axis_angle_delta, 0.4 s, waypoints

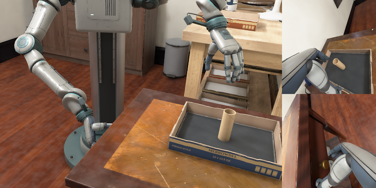R 584 63 43, 19 96 -22, 64 -29 -71, 83, tips 18 -2 122, 21 96 121, 3 95 123, -13 95 119, -28 94 102. L 613 394 338, 0 0 -100, -92 -40 0, 89, tips 15 5 122, 21 -99 120, 4 -100 123, -13 -101 120, -28 -98 100. Camera 1372 96 658, -88 7 -46, 5 100 5

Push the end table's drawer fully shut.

right position: -2.5 -6.0 0.8; gripper: 8.1; thumb: -0.4 0.2 0.0; index: 0.0 -0.1 0.1; middle: 0.0 0.0 0.0; ring: 0.0 0.0 0.0; little: 0.0 0.0 0.0
left position: 0.0 0.0 0.0; rotation: 0.95 0.09 -0.30 0.1; gripper: 9.0; thumb: 0.0 0.0 0.0; index: 0.0 0.1 0.0; middle: 0.0 0.0 0.0; ring: 0.0 0.0 0.0; little: 0.0 0.0 0.0
